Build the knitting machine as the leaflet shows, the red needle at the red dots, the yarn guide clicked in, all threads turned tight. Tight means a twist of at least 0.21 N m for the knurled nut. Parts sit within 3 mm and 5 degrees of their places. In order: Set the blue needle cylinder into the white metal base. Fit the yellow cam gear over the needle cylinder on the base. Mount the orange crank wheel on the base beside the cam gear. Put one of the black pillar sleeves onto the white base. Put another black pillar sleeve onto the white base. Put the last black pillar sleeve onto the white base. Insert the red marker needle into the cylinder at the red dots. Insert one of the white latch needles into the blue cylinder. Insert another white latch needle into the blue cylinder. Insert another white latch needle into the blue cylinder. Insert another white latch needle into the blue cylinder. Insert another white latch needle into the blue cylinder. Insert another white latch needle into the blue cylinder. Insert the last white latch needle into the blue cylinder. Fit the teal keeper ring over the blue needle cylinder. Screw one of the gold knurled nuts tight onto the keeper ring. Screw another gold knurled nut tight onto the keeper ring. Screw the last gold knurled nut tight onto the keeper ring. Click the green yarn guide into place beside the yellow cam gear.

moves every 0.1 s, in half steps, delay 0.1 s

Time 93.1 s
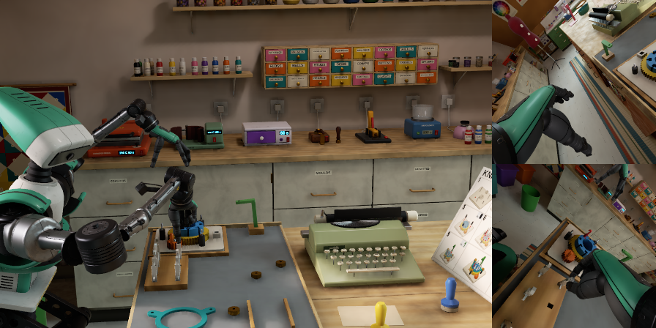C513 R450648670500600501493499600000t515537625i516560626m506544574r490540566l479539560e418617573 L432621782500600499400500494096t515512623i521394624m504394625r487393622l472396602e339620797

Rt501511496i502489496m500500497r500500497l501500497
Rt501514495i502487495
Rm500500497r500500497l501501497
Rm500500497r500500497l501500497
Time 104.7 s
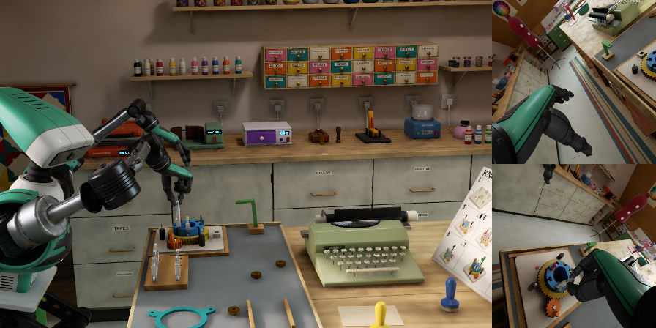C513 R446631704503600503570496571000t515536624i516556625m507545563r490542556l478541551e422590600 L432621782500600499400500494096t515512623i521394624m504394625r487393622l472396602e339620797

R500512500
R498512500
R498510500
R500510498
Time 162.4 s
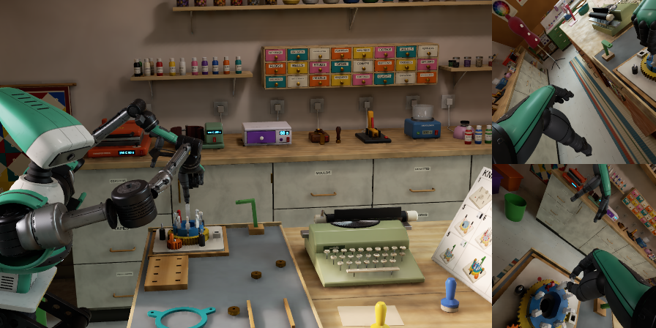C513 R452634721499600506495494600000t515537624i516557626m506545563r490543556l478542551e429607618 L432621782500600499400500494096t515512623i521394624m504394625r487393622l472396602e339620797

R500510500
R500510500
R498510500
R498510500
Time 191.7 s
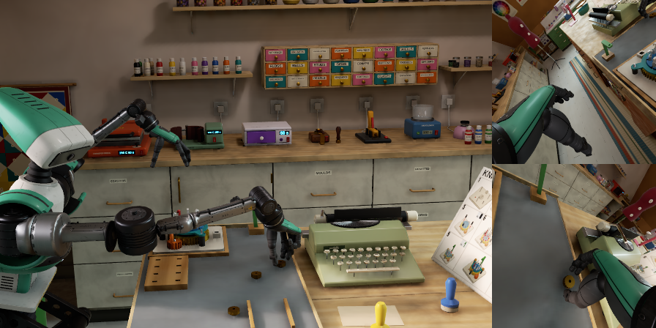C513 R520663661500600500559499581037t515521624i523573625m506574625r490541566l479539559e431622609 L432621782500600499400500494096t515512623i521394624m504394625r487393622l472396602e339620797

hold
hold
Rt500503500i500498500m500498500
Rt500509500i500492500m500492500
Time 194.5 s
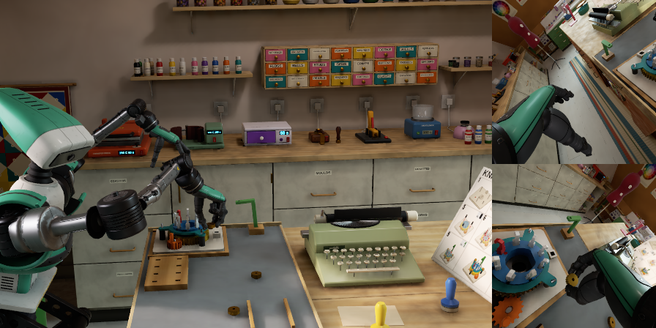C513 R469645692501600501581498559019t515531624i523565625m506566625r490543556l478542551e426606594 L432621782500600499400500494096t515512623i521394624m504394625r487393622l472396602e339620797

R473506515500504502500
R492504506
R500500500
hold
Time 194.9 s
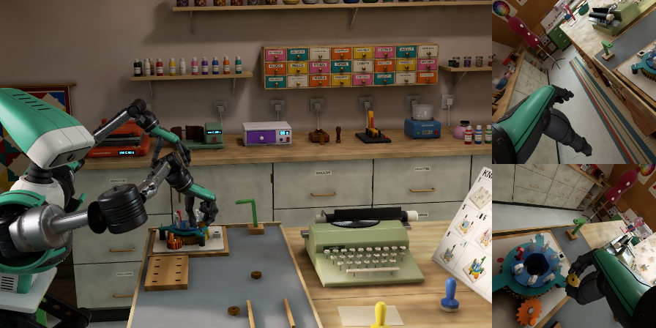C513 R464646695501600501583499556019t515531624i523565625m506566625r490543556l478542551e426603596 L432621782500600499400500494096t515512623i521394624m504394625r487393622l472396602e340620797

hold
R500502500
R498504500500498500500
R498506500t500512497m500493498
R500508500500500498500
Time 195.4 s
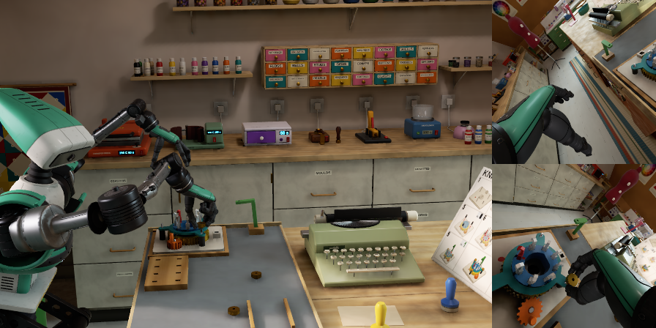C513 R463646695500600501582499557019t515531624i523565625m506566625r490543556l478542551e426604596 L432621782500600499400500494096t515512623i521394624m504394625r487393622l472396602e340620797

R500508500
R498508500
R498508500
R500508500
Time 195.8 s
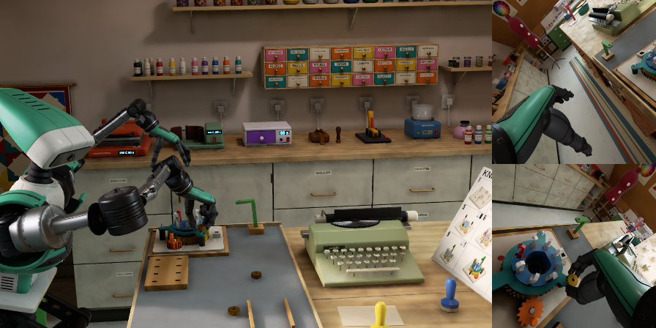C513 R463648695501600501582499557020t514530624i523564625m506566625r490543556l478542551e426605596 L432621782500600499400500494096t515512623i521394624m504394625r487393622l472396602e340620797

R500508500
R500508500
hold
hold
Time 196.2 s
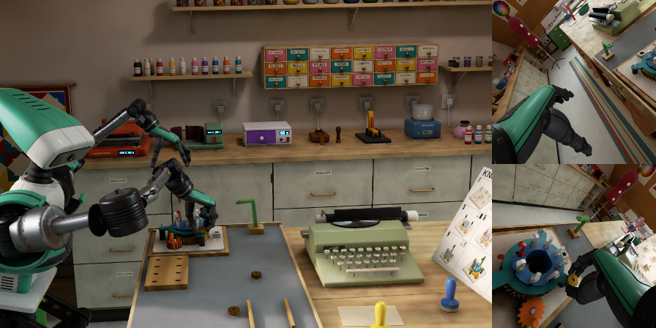C513 R463650695501600501582498557020t514530624i523564625m506566625r490543556l478542551e427606596 L432621782500600499400500494096t515512623i521394624m504394625r487393622l472396602e340620797

R504502500t500508498i500496499m500495498
R508500504500500502500t500502500i500499500m500499500
R512500507t500499500i500501500m500501500
R512500509i500503500m500503500
R507500514t500501499i500504500
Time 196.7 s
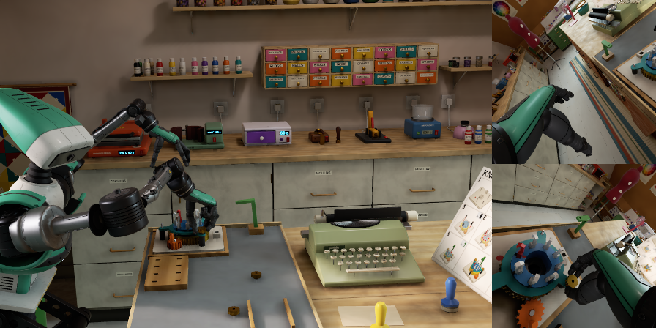C513 R464650695500600501582499557023t514526625i523564625m506565625r490543556l478542551e427606597 L432621782500600499400500494096t515512623i521394624m504394625r487393622l472396602e340620797

R503502518t500502499i500503500m500503500
R505500522t501504499
R509500522t502507499
R515500519t502510498
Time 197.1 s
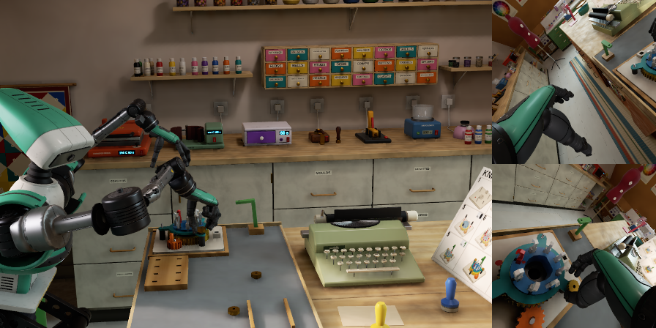C513 R465650698500600501582500557035t513518625i523568625m506569625r490543556l478542551e428606600 L432621781500600499400500494096t515512623i521394624m504394625r487393622l472396602e340620797

R523500513t501512498
R528498503t499513498
R526498493t497511498
R523498485t494508498e498496494
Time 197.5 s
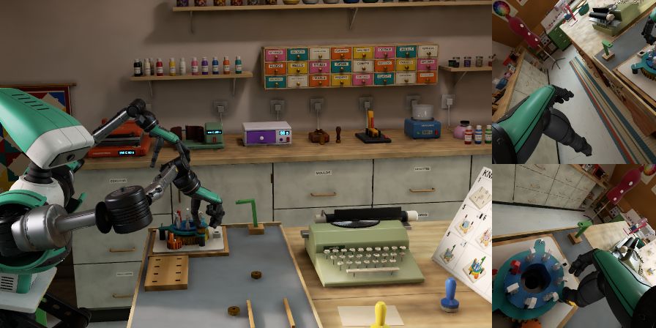C513 R468650702500600501582500557028t520525624i523568625m506569625r490543556l478542551e428607604 L432621782500600499400500494096t515512623i521394624m504394625r487393622l472396602e339620797

R517500479t493502499
R509500476t492497501
R501502476t493494502
R493500478t495491502
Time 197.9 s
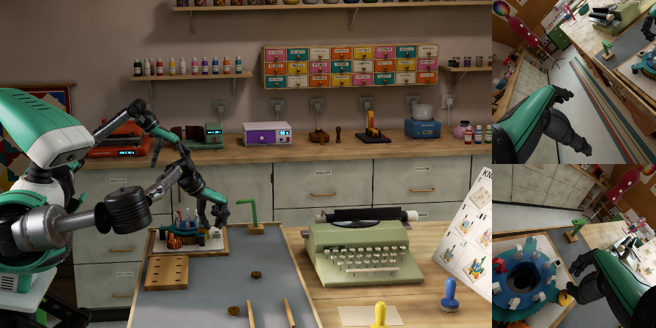C513 R472650699501600501582499557017t515536622i523568625m506569625r490543556l478542551e428606602 L432621782500600499400500494096t515512623i521394624m504394625r487393622l472396602e340620797

R485500481t497490502
R479500487t500488502
R474500497t502489502
R476500505t504491502
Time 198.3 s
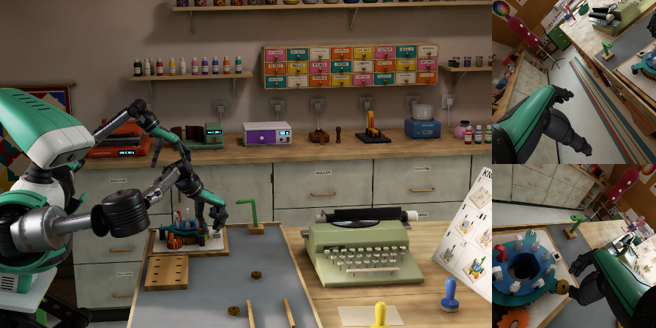C513 R470650694501600501582499557024t509530623i523568625m506569625r490543556l478542551e427607597 L432621782500600499400500494096t515512623i521394624m504394625r487393622l472396602e340620797

R479498513t506494501
R483498519t507497501
R491498522t505501500
R501500522t504504500
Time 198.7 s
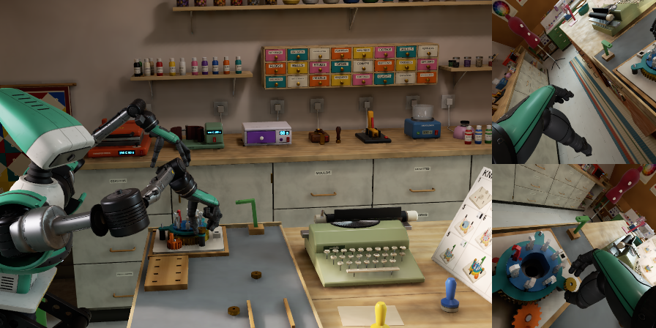C513 R465650696501600501582499557035t512518625i523568625m506569625r490543556l478542551e427606598 L432621782500600499400500494096t515512623i521394624m504394625r487393622l472396602e340620797

R509500520t502506500
R515500515t501507499
R520500511t500510499
R524500503t498511498e500496506
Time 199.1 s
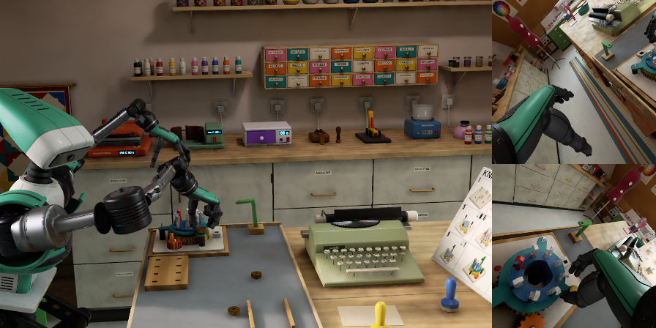C513 R466650701500600501582499557036t517518625i523568625m506569625r490543556l478542551e428606603 L432621782500600499400500494096t515512623i521394624m504394625r487393622l472396602e339620797

R524500493t496511498
R523498485t494509498
R519500477t492504499
R511502472t491499500
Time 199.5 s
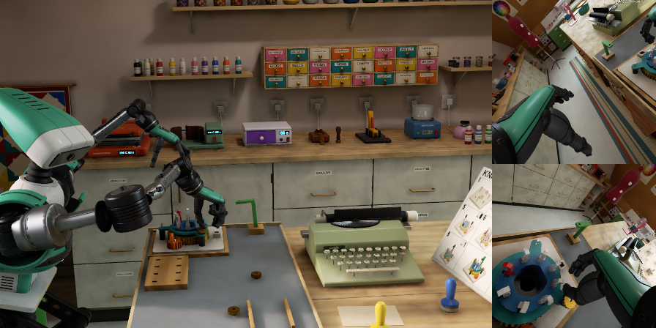C513 R470650701500600501582499557022t521531623i523568625m506569625r490543556l478542551e428606603 L432621782500600499400500494096t515512623i521394624m504394625r487393622l472396602e339620797

R501502474t492495501
R491502476t494492502
R483502481t496490502
R479502487t499489502
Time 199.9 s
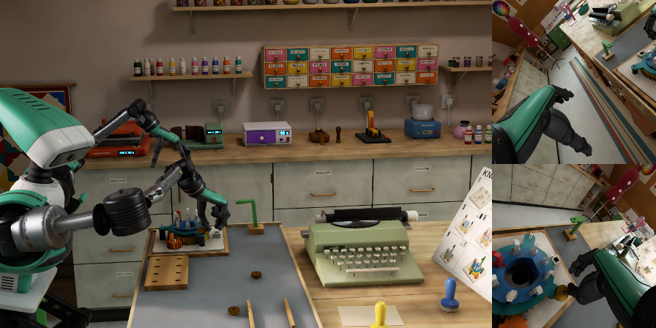C513 R472650697501600501583499556018t512535622i523568625m506569625r490543556l478542551e428607599 L432621782500600499400500494096t515512623i521394624m504394625r487393622l472396602e340620797

R476500497t502489502
R476500505t504491502
R477498511t506494501
R483498517t507497501
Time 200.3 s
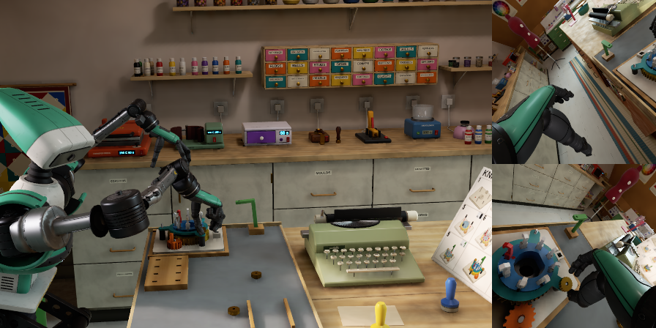C513 R468650694501600501583499557029t508525624i523568625m506569625r490543556l478542551e427606597 L432621781500600499400500494096t515512623i521394624m504394625r487393622l472396602e340620797

R491498522t507501500
R501500522t505503500
R507500520t504506499
R515500517t503508499
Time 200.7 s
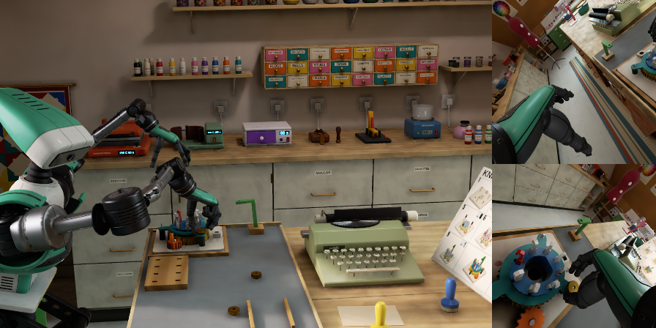C513 R465650699501600501582499557036t514517625i523568625m506569625r490543556l478542551e428606600 L432621782500600499400500494096t515512623i521394624m504394625r487393622l472396602e339620797

R520500511t501510499e501496514
R524500503t499511499
R524498495t496511499
R523500485t494509498
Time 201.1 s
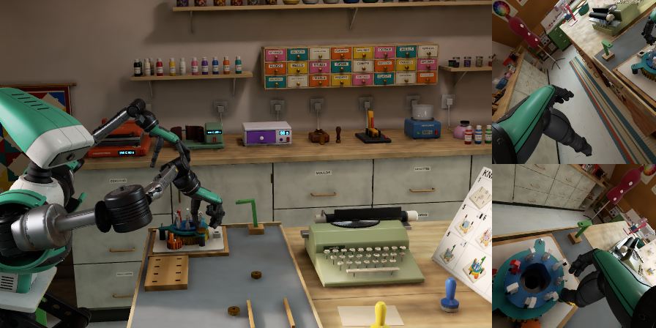C513 R468650702500600501582499557031t521522625i523568625m506569625r490543556l478542551e428606604 L432621782500600499400500494096t515512623i521394624m504394625r487393622l472396602e339620797

R519500479t492505499
R511502474t491500500
R501502472t492496501
R491502476t493492501
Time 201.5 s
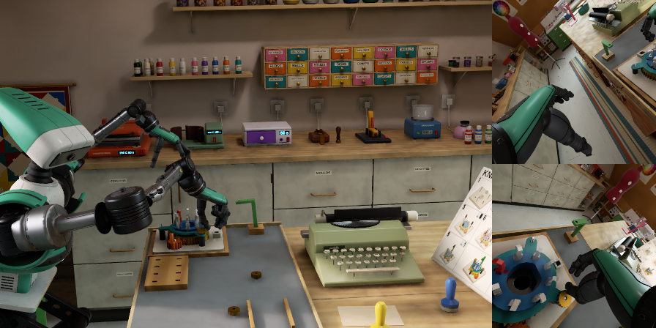C513 R472650699500600501583499556018t517535622i523568625m506569625r490543556l478542551e428607602 L432621782500600499400500494096t515512623i521394624m504394625r487393622l472396602e339620797

R483502481t495490501
R479502487t498488502
R476500495t502488502
R476500503t504490502
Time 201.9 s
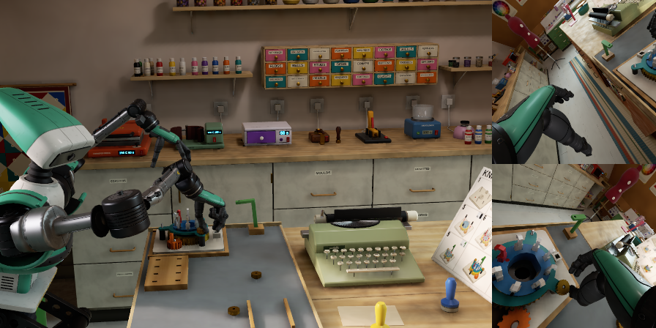C513 R470650695501600501583499556023t508530623i523568625m506569625r490543556l478542551e427607597 L432621782500600499400500494096t515512623i521394624m504394625r487393622l472396602e339620797

R478500509t506494501
R486498509t507498501
R496498504t505501500
Rt504503500
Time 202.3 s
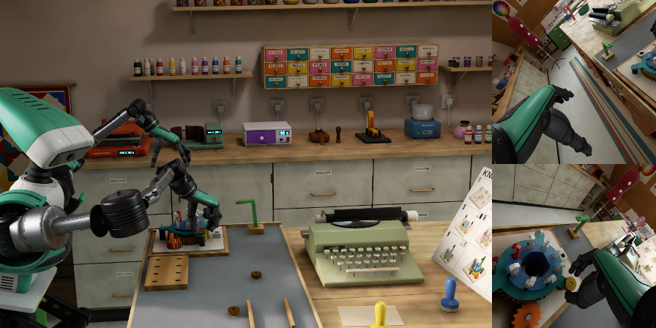C513 R466650696501600501582499557034t512519625i523568625m506569625r490543556l478542551e427607597 L432621782500600499400500494096t515512623i521394624m504394625r487393622l472396602e339620797

Rt503505500
R500500500t502506500
R498500510t501507499
R497500518t501507499
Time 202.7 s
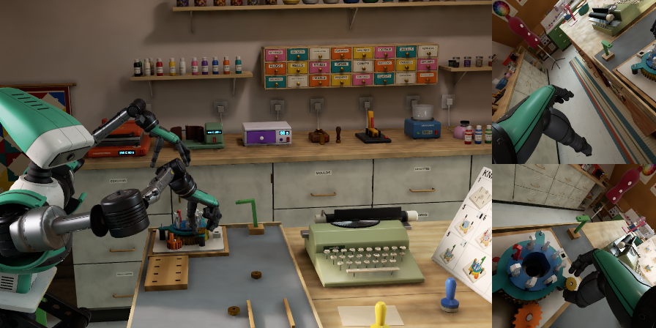C513 R465650696501600501582499557033t516520625i523568625m506569625r490543556l478542551e427607598 L432621782500600499400500494096t515512623i521394624m504394625r487393622l472396602e339620797

R503500522t500508499e503492522
R509500522t500509499
R517498519500500500500t500511498
R524500511t499511498
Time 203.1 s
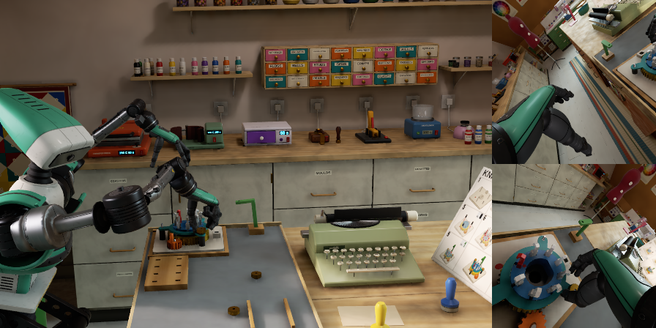C513 R466650700500600501582499557033t517521625i523568625m506569625r490543556l478542551e428606601 L432621782500600499400500494096t515512623i521394624m504394625r487393622l472396602e340620797

R526500501t497511498
R524500493t495507498
R521500485t493503499
R515500481t493499500
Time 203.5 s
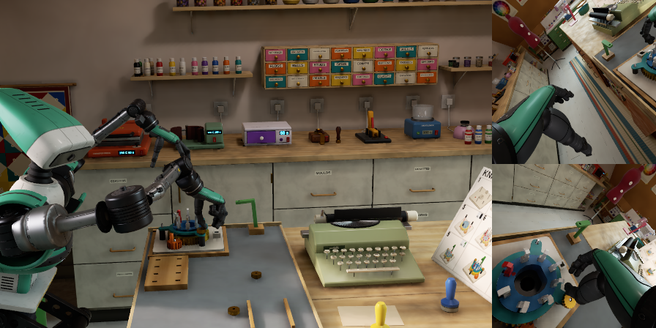C513 R470650701500600501582500557020t518533623i523568625m506569625r490543556l478542551e428606604 L432621782500600499400500494096t515512623i521394624m504394625r487393622l472396602e339620797

R509500476t494496501
R501502476t495493502
R491502478t496491502
R483500483t499491502
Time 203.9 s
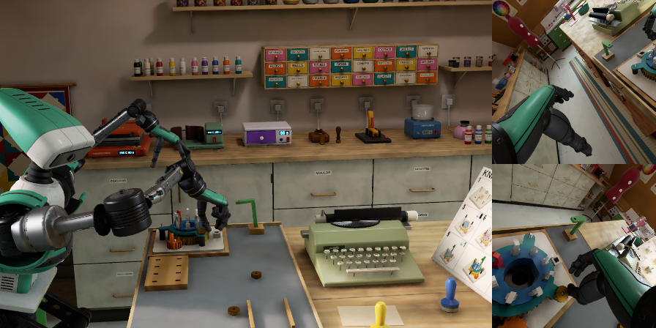C513 R472650696500600501582499557020t511533623i523568625m506569625r490543556l478542551e428607600 L432621782500600499400500494096t515512623i521394624m504394625r487393622l472396602e340620797

R478500489t501490502
R478500495t503490501
R484500499t505492501
Rt506494501
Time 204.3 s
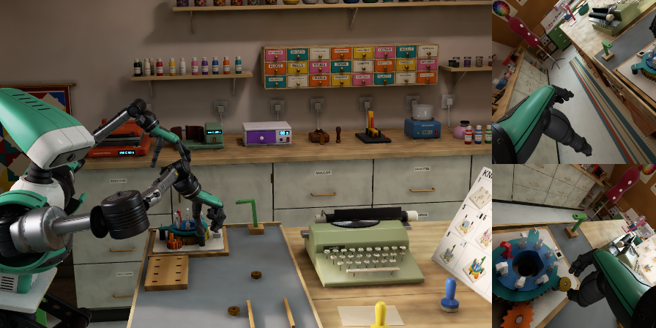C513 R468651694500600501582499557030t510524624i523568625m506569625r490543556l478542551e427607597 L432621782500600499400500494096t515512623i521394624m504394625r487393622l472396602e340620797

Rt505499500
Rt504501500
Rt503503500
R496498504t503504500
R492498508t503505500
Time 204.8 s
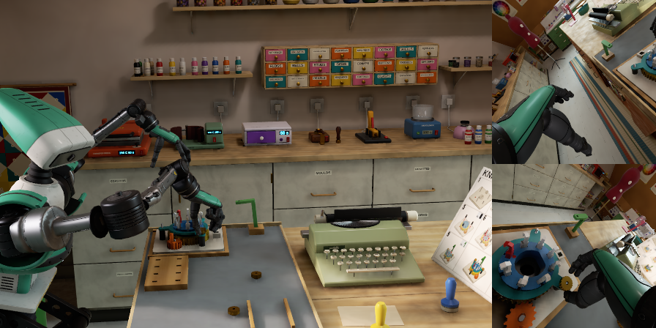C513 R468651694500600501582499557033t514520625i523568625m506569625r490543556l478542551e427607597 L432621782500600499400500494096t515512623i521394624m504394625r487393622l472396602e340620797

R490500510t503506500
R489500512t505506499
R491498512t506507499
R493498514t506508499e500492508
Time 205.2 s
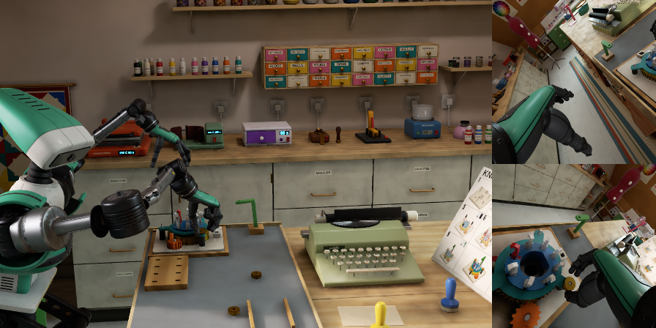C513 R466651696500600501582500557033t512521625i523568625m506569625r490543556l478542551e427607598 L432621781500600499400500494096t515512623i521394624m504394625r487393622l472396602e340620797

R495498516t507509499e500490510
R497498518t507510499
R503500516t507512498
R507500514t505513498
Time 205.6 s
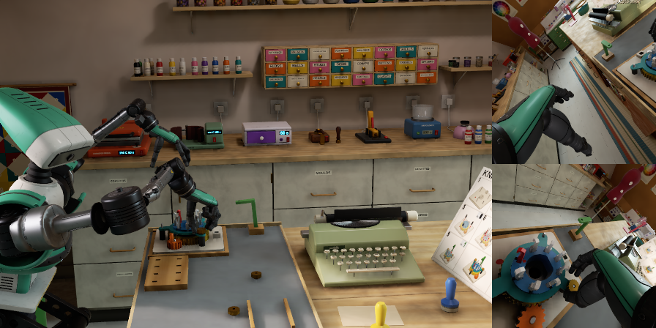C513 R465650698500600501582499557031t517522625i523568625m506569625r490543556l478542551e427605599 L432621781500600499400500494096t515512623i521394624m504394625r487393622l472396602e339620797

R508500510t500510498
R510500508t498508498
R510500506t496503499
R510500504t495500500
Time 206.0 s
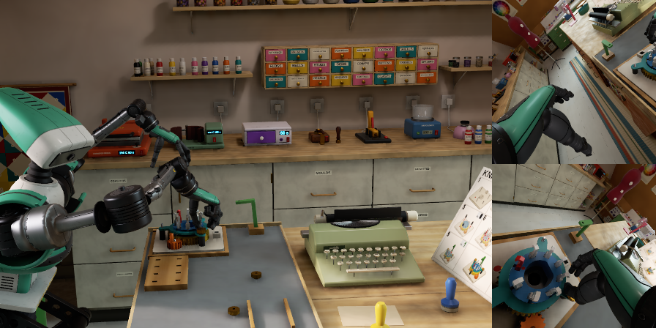C513 R466651701500600501582500557021t520532623i523568625m506569625r490543556l478542551e428606602 L432621782500600499400500494096t515512623i521394624m504394625r487393622l472396602e339620797

R512500503t495498500
R514500501t494497500
R514500497t493497501
R514500495t492496501
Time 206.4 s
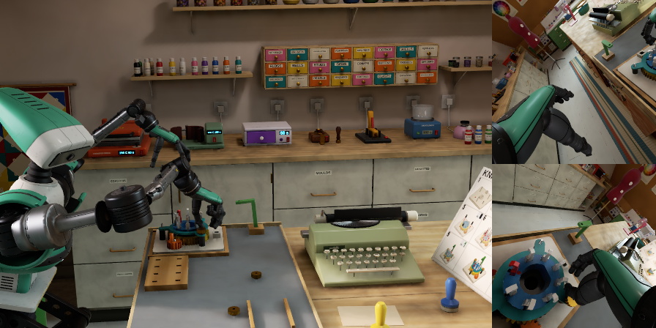C513 R468650702500600501582499557022t519531623i523568625m506569625r490543556l478542551e428606604 L432621782500600499400500494096t515512623i521394624m504394625r487393622l472396602e339620797

R512500493t492495501
R511502488t492494501
R511502486t491493501
R511502482t490492500
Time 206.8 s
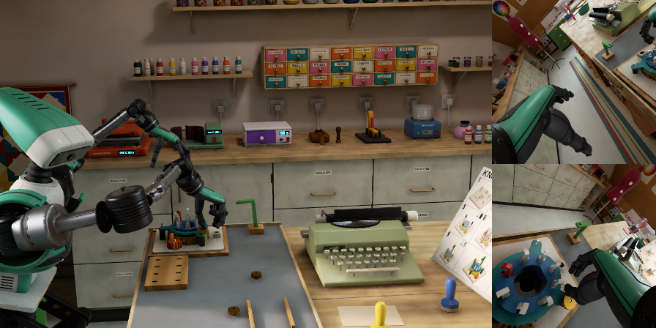C513 R470650702500600501582499557023t518530624i523568625m506569625r490543556l478542551e428606604 L432621782500600499400500494096t515512623i521394624m504394625r487393622l472396602e339620797

R511502480t489492500
R507504478t488490500
R503504476t487488501
R501504476t486486501
